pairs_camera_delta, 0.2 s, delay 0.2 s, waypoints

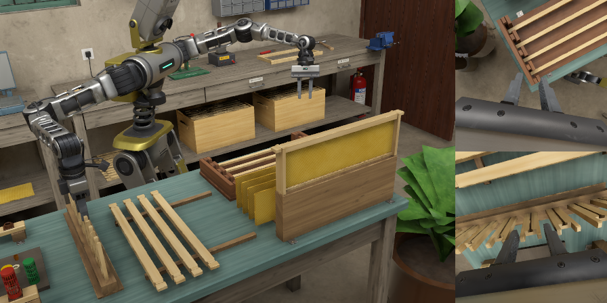R -414 173 1250, 6 90 43, 49 35 -80, 45. L 313 -226 1771, 0 99 14, -98 -3 21, 30. Base. Camera 801, -6 -90 -42

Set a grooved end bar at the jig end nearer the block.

R: position x=+2 y=+23 z=+10 rotation rx=-0.1 ry=+0.0 rz=-0.1 | L: position x=+0 y=-1 z=+0 rotation rx=+0.1 ry=+0.2 rz=+0.1 | base forward=+0 left=+0 turn_left=+0.0
